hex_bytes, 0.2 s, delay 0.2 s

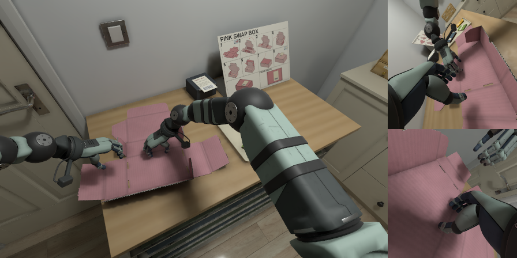R -135 613 413, -2 100 4, -97 -1 -23, 45, tips 12 11 104, 18 68 105, 4 68 105, -11 69 102. L -257 515 316, 8 99 7, -74 10 -66, 44, tips 12 -11 105, 18 -68 106, 3 -68 105, -10 -68 102. Base. Head -14 49. Camera 635, 0 75 66, 100 0 0

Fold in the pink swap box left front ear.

80980482E80080080071480080080080080080080080080080080080089788E8087EC7F2777727800800800800800800800800800800800800800800800800800
